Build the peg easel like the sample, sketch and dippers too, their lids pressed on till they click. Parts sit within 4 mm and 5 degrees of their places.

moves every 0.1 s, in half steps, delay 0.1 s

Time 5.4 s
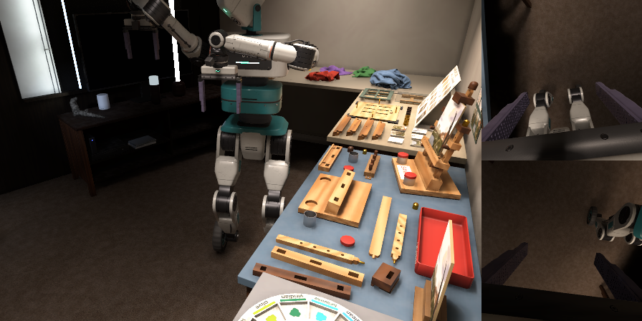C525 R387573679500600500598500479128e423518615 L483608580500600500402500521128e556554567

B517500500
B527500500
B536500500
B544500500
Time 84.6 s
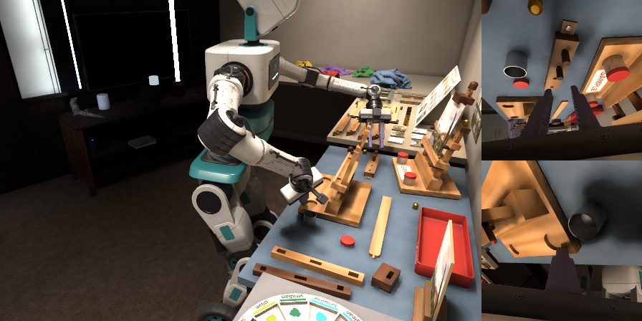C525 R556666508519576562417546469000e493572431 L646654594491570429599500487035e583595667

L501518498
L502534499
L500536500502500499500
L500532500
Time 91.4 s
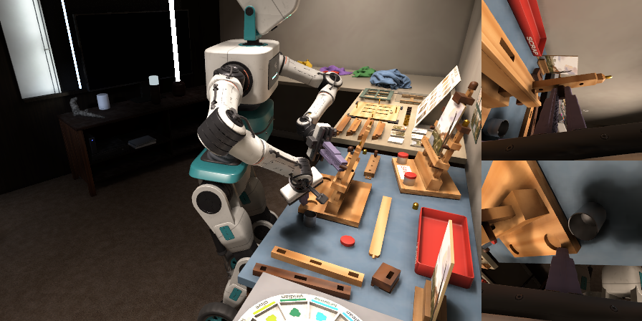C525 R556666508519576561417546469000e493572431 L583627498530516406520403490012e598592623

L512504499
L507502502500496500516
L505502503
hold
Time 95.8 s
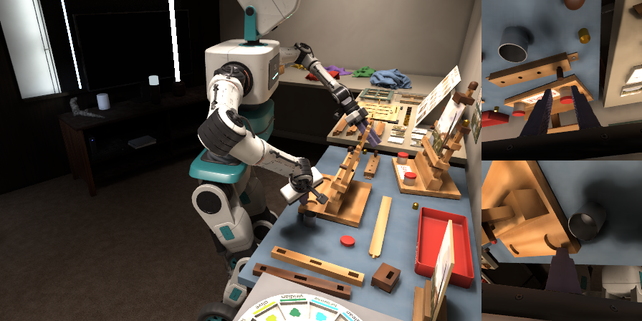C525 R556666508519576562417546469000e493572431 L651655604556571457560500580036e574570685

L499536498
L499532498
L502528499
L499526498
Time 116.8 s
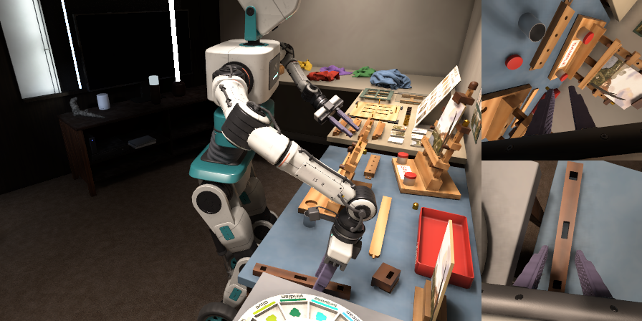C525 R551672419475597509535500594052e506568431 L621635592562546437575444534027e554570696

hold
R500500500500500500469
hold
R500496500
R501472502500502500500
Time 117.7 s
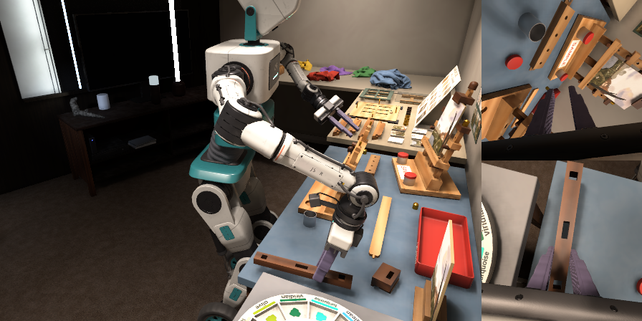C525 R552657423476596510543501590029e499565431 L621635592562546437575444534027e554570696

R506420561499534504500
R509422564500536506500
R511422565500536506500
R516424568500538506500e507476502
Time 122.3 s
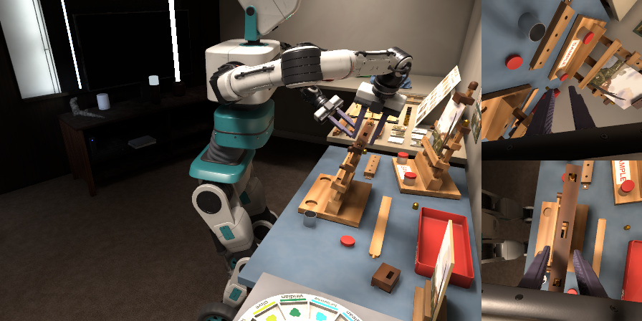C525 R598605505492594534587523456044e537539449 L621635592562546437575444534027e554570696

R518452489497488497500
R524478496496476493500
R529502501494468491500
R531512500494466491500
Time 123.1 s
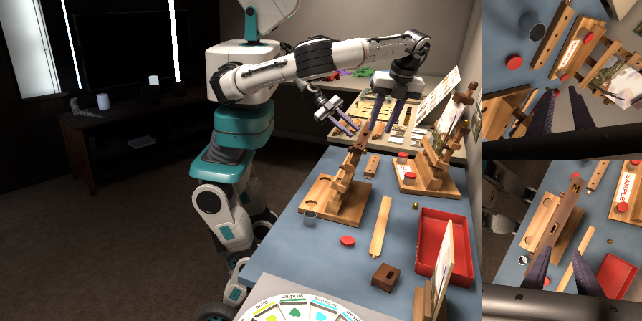C525 R610600504491597524599511493040e548539459 L621635592562546437575444534027e554570696

R532516502493466489500e524500527
R532516502493466489500
R532518504493466489500
R532524502493466489500
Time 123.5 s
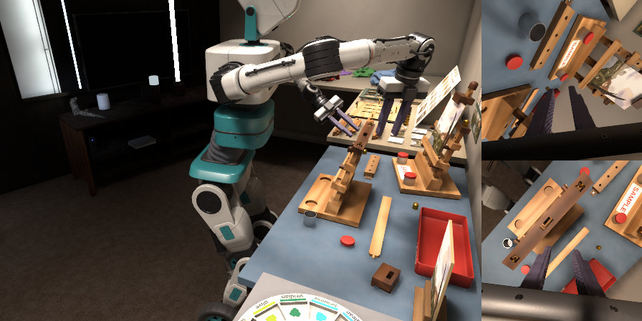C525 R616603504493598516598504520040e553540464 L621635592562546437575444534027e554570696

R532526502493466489500
R532528504493464489500
R532532504493464489500
R532534502493466489500
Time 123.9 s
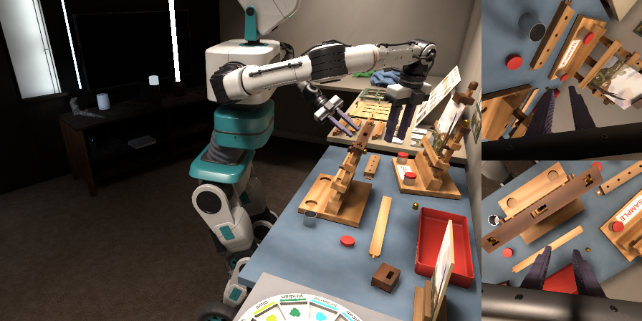C525 R624610505498600509587498548040e557544469 L621635592562546437575444534027e554570696

R532536502494466491500
R533538501494466491500e516516521
R534542503493466489500e510514516
R532544504493466489500
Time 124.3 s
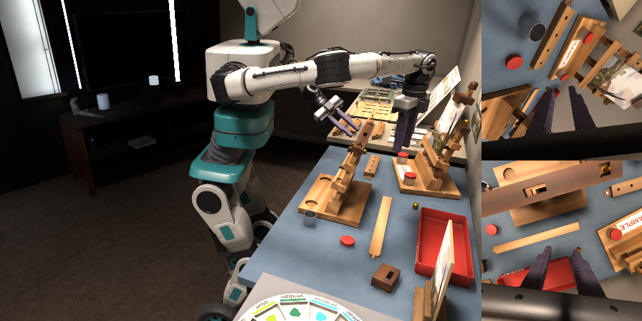C525 R631618506502600505574495568040e561548473 L621635592562546437575444534027e554570696

R532550504495466489500
R534552503495466489500
R532554504493464489500
R532556504493464489500
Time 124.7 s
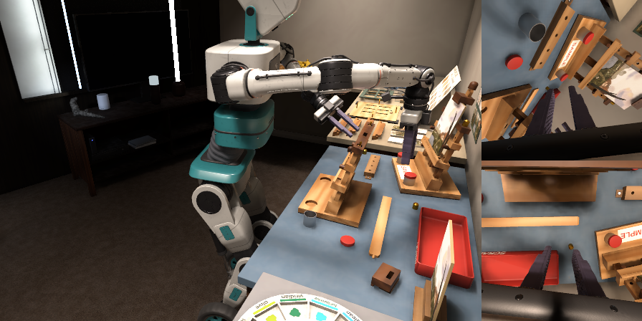C525 R638629506509600502552494585040e564554476 L621635592562546437575444534027e554570696

R532558504493466489500
R535558505493466489500
R535558505493466489500e510532520
R533558506493466489500e510530520
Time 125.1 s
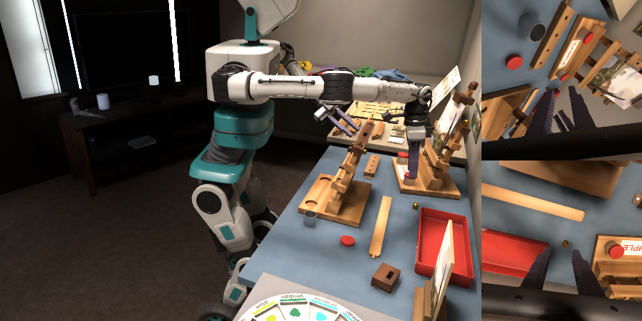C525 R646643508517599500524496597040e566562480 L621635592562546437575444534027e554570696

R532558504493466489500
R533558506495466489500
R528556505495472491500
R518554504497482495500
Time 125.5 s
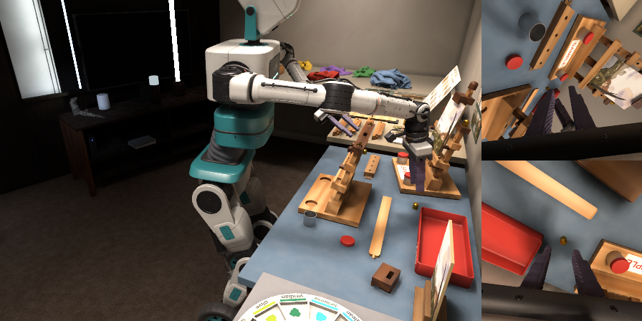C525 R652655509523597501501499600040e568571486 L621635592562546437575444534027e554570696

R509542502499490496500
hold
hold
R500500500
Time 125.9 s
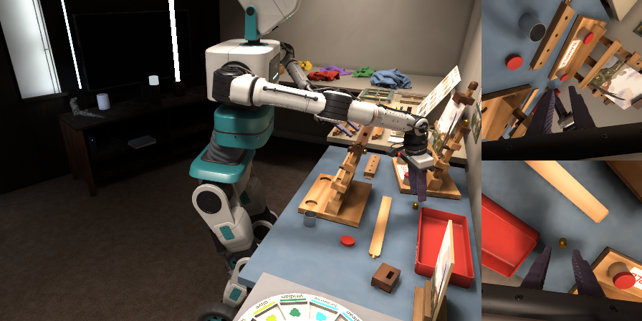C525 R654662509525597501495500600040e568575487 L621635592562546437575444534027e554570696

hold
hold
R500516500
R498530501500502500500
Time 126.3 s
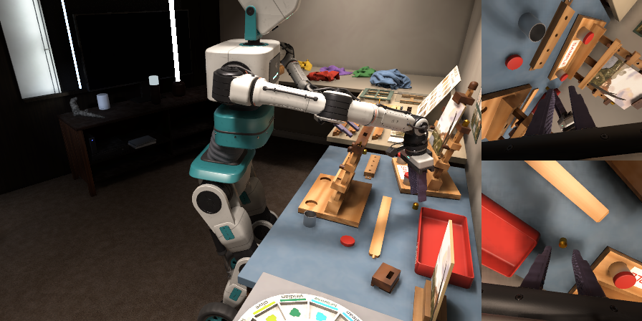C525 R654662509526597501495500600040e568576488 L621635592562546437575444534027e554570696

R499536502
R501530502
R501528502
R500524500
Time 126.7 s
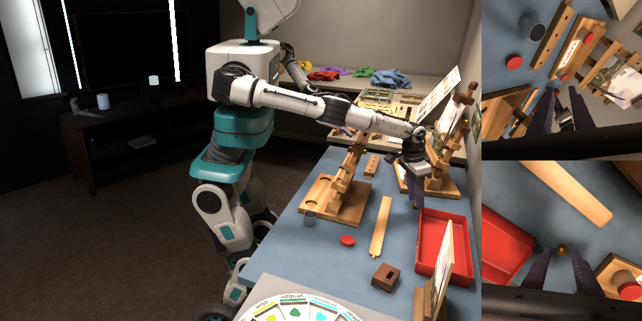C525 R654670509526597501496500600040e568581491 L621635592562546437575444534027e554570696

hold
R500502500
hold
R501500498500500500460
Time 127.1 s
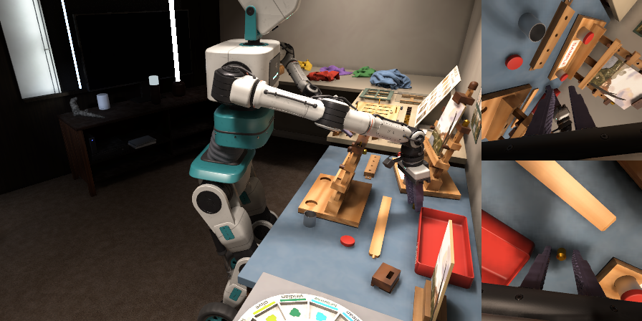C525 R654672509526597501496500600040e568582491 L621635592562546437575444534027e554570696

hold
hold
hold
hold
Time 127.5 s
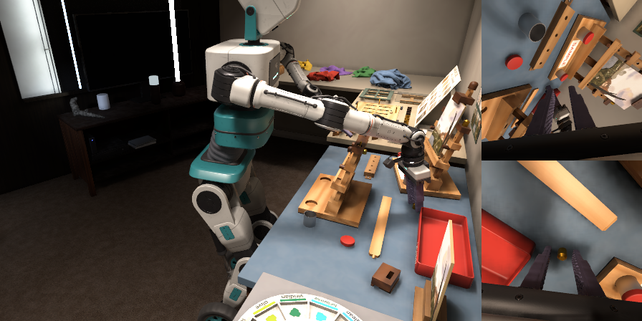C525 R654672509526597501496500600022e568582492 L621635592562546437575444534027e554570696

hold
R500496500
R498472501
R497446497500498500500e499456467
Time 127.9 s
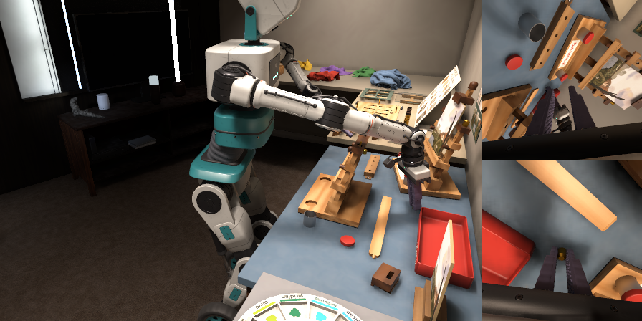C525 R654671509525597501496500600017e568581490 L621635592562546437575444534027e554570696

R487426489501494502500e495442452
R476418481503492503500e488442439
R466410474503488505500e475438430
R456408468506484507500e468444428
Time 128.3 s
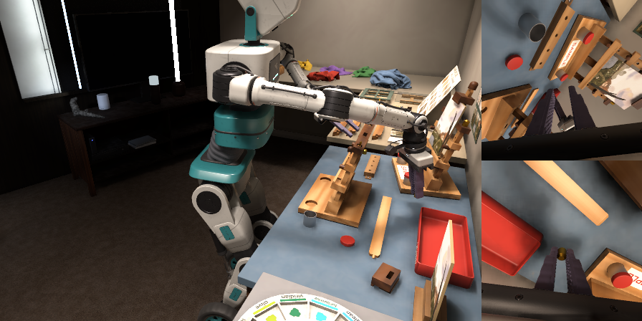C525 R650655506525597503491499600017e565567477 L621635592562546437575444534027e554570696

R451408465506482507500e463446431
R451410463506482507500
R451408463504482507500
R451408463504482507500
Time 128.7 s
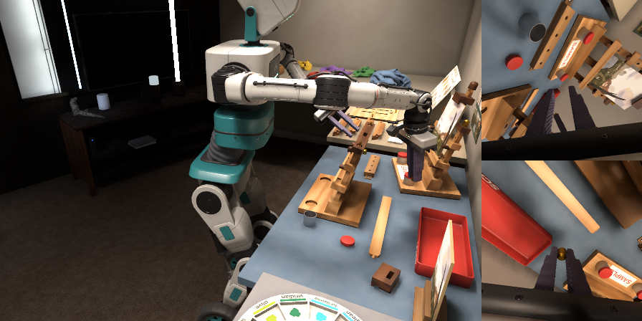C525 R639632497519598510476494597017e556556463 L621635592562546437575444534027e553571697

R448410466506482507500
R442412468506482509500e459464461
R432418477505482509500e455462464
R422424488504482507500e451466463
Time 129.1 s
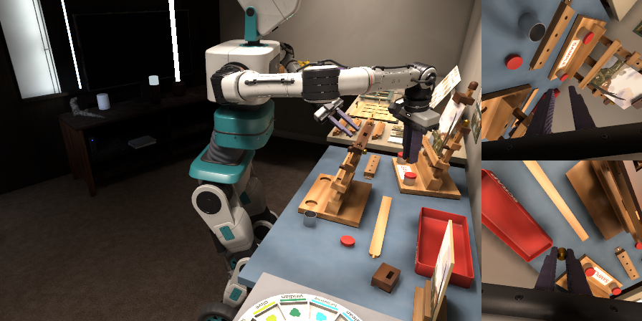C525 R628614491514598516466490593017e546548453 L621635592562546437575444534027e554570696

R412434497506482507500e446476461
R404442503506482509500e442482462
R399452510506482509500e443486465
R402462514504484507500
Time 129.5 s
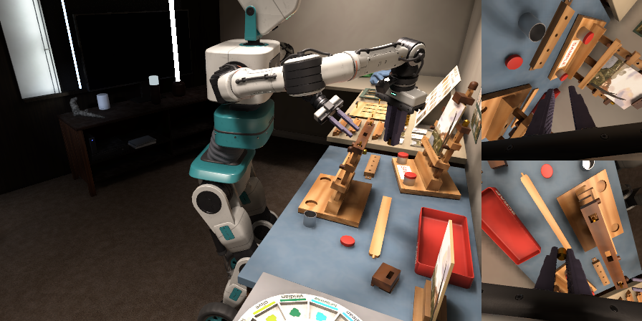C525 R608600491507597521454485587017e533544445 L621635592562546437576444534027e554570696

R425490512503488505500
R453518510503492503500
R479520506
hold
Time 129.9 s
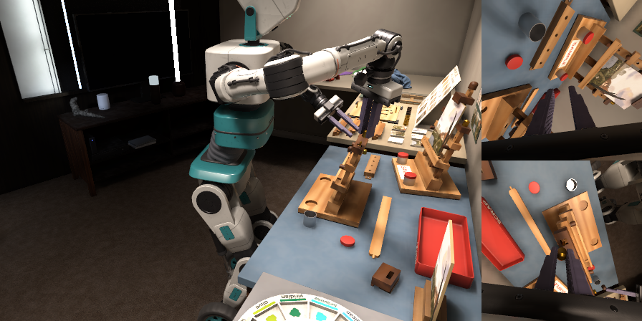C525 R593600493503597523448482583017e527545441 L621635592562546437575444534027e554570696

R501500502501500502500
hold
hold
R498508501
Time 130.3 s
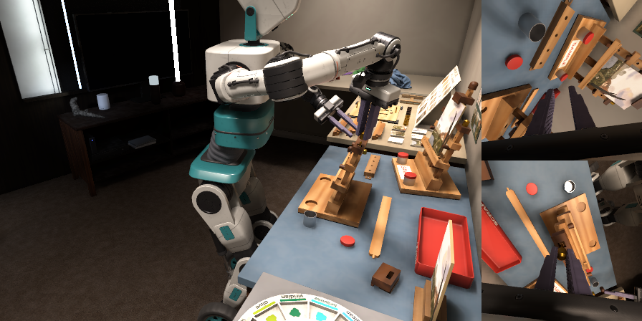C525 R593600494502597524448481583017e527545441 L621635592562546437575444534027e554570696

R498516501
R498520501
R496520501
R494520502501500502500
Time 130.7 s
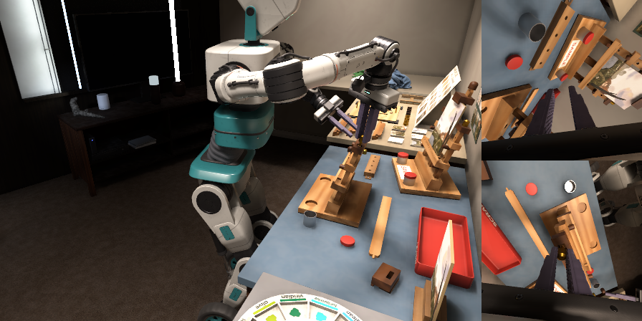C525 R593603494502597524448481583017e527547440 L621635592562546437575444534027e554570696

R492524500
R492528500
R492532500
hold
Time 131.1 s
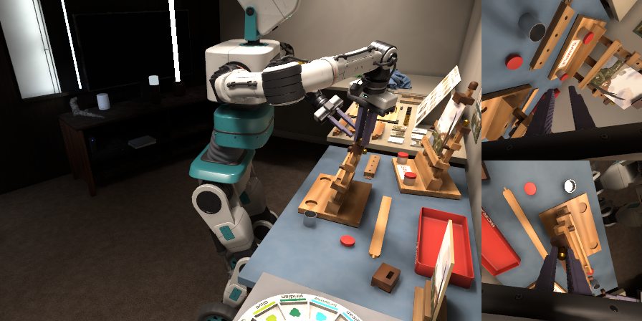C525 R592606494503597524448481583017e526548439 L621635592562546437575444534027e554570696

R494524500
R494522500
hold
R494520500 L502502501501498502512
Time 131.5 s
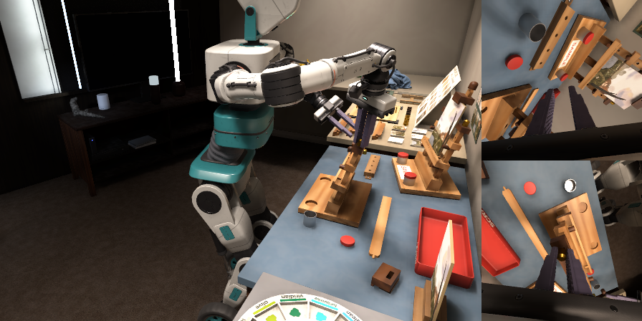C525 R592606494503597525448481583017e526549439 L621635592562546437575444534027e554570696

R496512499 L513506511498490507500
R498504499499500504510 L526514520495482514500
R498502499 L537520529493476519500
R498502499499500502500 L540522535491472521500
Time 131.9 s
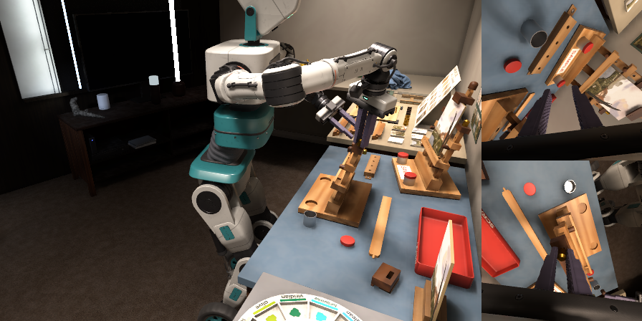C525 R592606494502597524448480583024e526549440 L626638596565550443576452545039e555571696

L539524537491470521500
L539524537493470520500
L538522535493470520500
L535520532491470521500
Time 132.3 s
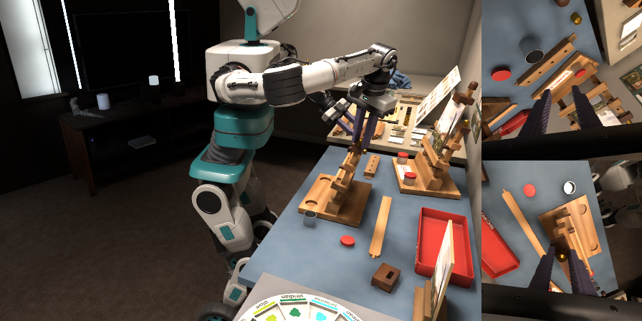C525 R592606494501597524448480583027e527548440 L634643604568557455570468564039e558571695

L531520531491470521500
L529520532494470522500
L528520528492470523500
R500496500 L526518526491470521500
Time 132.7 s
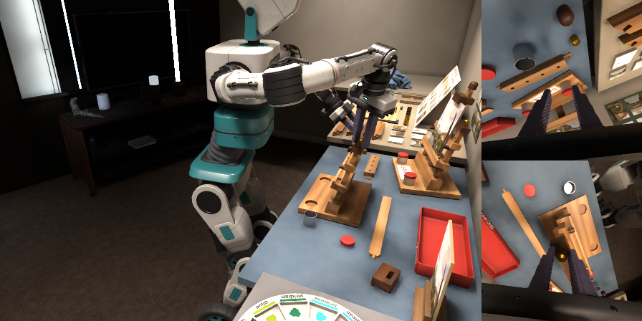C525 R592606494501597524448480583027e527548440 L641648611567566466557484581039e562572693

R503478497 L523516525493470520500e524496487
R504458491 L521514523493470520500e524494487
R495452483e490478501 L518514522491470521500e522496488
R483460476 L514514521491470521500
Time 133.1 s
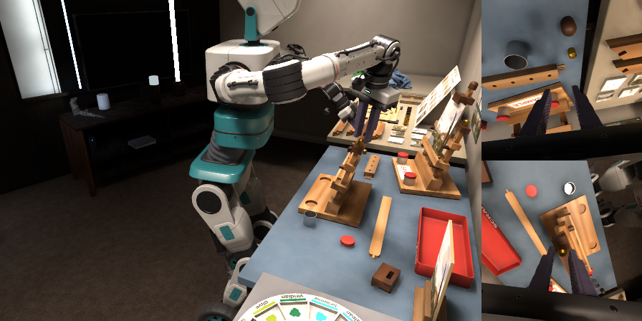C525 R592599492501597524448480583027e526545440 L646651616562575477538497592039e567571690

R461492461499498498500 L513512517491472521500
R437528449 L512512515494470522500
R427544443 L510510514494470522500
R424544442500498500500 L508510514491470521500
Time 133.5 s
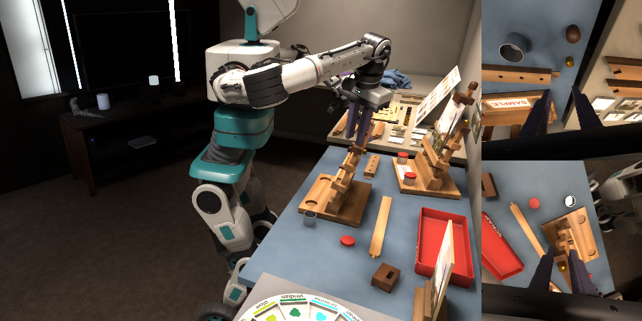C525 R580602481502597524447481583027e511550434 L648654619553584485516508598039e571571686

R425542443496498499500 L506508513491470521500
R426544441492500500500 L505508511491470521500
R426546439490500503500 L505508509493472520500
R424544440488500503500 L503508510493472520500
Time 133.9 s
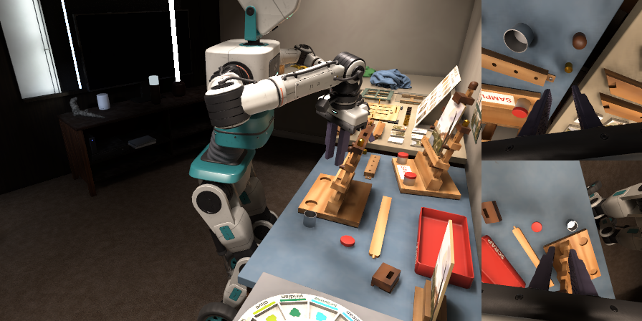C525 R563612468503598519447485583027e492559431 L650656622541591490491515598039e575571683

R426542441486500504500 L500506508491470521500
R429540442485500504500 L500506506492470523500
R441534451486500504500 L500504506492470523500
R458524466490500503500 L499504504491470521500
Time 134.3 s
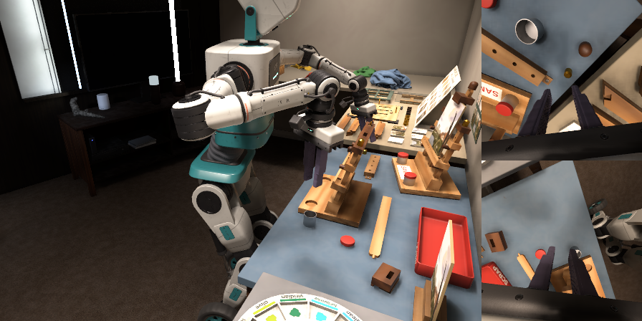C525 R548620456501600509447493584027e475565433 L650657624527596491466518592039e579571680

R477512483 L497504503493470520500
R493504496 L496504501493472520500
L496502501491472521500
R502500499 L494502502491470521500e516494483
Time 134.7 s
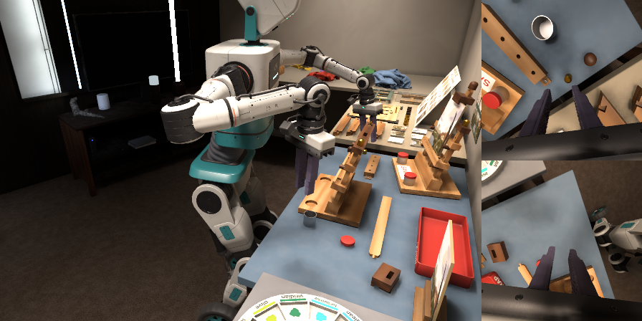C525 R545622454500600507447494585027e472566434 L649657624513599490443516581039e583572676

L494502502492470523500
L496500499491470521500
L494502500491470521500
L494500500491472521500
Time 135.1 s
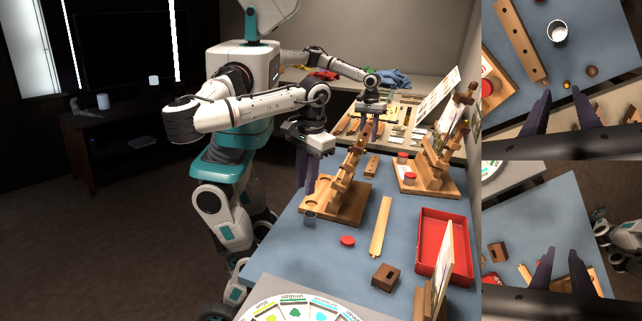C525 R545622454500600507447494585027e472566433 L647658624500599484424510564039e586572672

L496500499493472520500
L496502499493472520500
L496518499494478516500
L498530501496488509500
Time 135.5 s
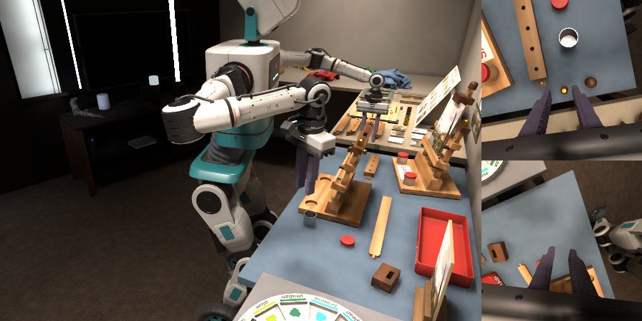C525 R545622454500600507447494585027e472566433 L647659624489597478412501547039e588574669

L500522500
L500508500500498500500
hold
hold
